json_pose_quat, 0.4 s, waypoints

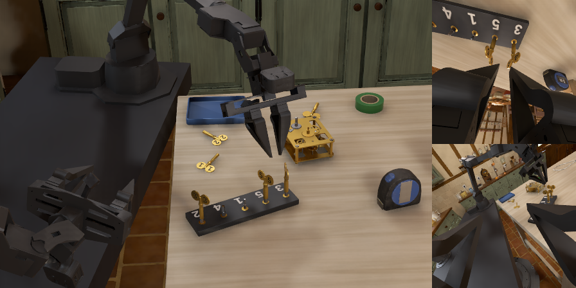R 238 -220 191, 17 98 -12, 97 -19 -17, 66. L 460 15 107, 27 -42 -86, 86 51 2, 16. Camera 570 -1037 804, -17 82 -54, 98 17 -4
{"right": {"position": [0.238, -0.220, 0.191], "rotation": [0.468, -0.613, -0.430, -0.468], "gripper": 0.066}, "left": {"position": [0.460, 0.015, 0.107], "rotation": [0.231, 0.479, 0.838, -0.121], "gripper": 0.016}}

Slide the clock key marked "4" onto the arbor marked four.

{"right": {"rotation": [0.469, -0.613, -0.429, -0.469]}, "left": {"position": [0.479, 0.026, 0.103], "rotation": [0.229, 0.569, 0.772, -0.164]}}
